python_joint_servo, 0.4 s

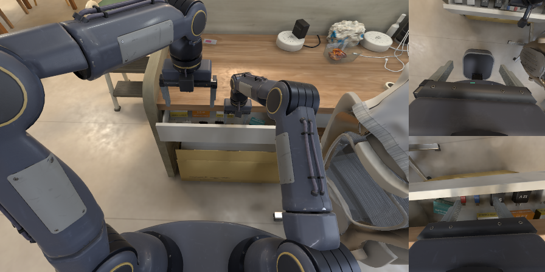R joints -9 74 -7 51 -16 59 15, 639 -117 93, 0 0 -100, 0 100 0, 76. L joints -30 26 1 84 -18 81 36, 443 54 415, 0 0 -100, 0 -100 0, 110. Torso joints 442. Camera 46 2 829, 57 2 -82, 3 -100 0
right.servo_j([-0.150, 1.291, -0.116, 0.892, -0.277, 1.021, 0.269])
right.gripper.move(0.076)
left.servo_j([-0.531, 0.459, 0.016, 1.461, -0.310, 1.415, 0.623])
left.gripper.move(0.110)
torso.move(0.442)

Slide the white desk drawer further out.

right.servo_j([-0.181, 1.183, -0.140, 1.183, -0.292, 0.845, 0.327])
